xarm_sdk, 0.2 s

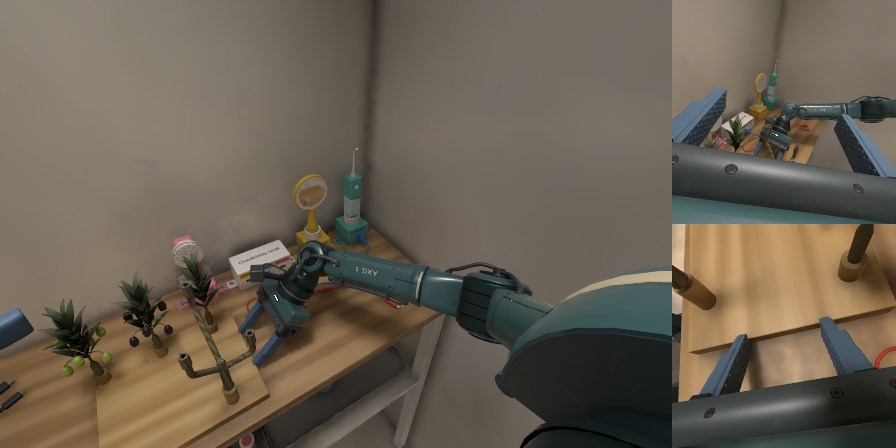R 502 -109 21, -1 72 -69, 100 -1 -1, 70. L 396 98 392, 43 -90 -7, -90 -43 -4, 110. Base. Head -32 37. Camera 103 -47 585, 68 -43 -60, -53 -85 0
right.set_servo_cartesian([501.9, -108.9, 21.3, -178.8, -46.4, 88.8])
right.set_gripper_position(540)
left.set_servo_cartesian([396.0, 98.3, 392.4, -147.6, -85.3, -96.9])
left.set_gripper_position(850)
base.move(0.0, 0.0, 0.0)
head.move(-32.3, 36.8)

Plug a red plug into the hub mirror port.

right.set_servo_cartesian([500.1, -81.8, 21.3, -178.8, -46.4, 88.8])
left.set_servo_cartesian([396.1, 98.4, 392.3, -147.6, -85.3, -96.9])
base.move(0.2, 0.0, 0.0)
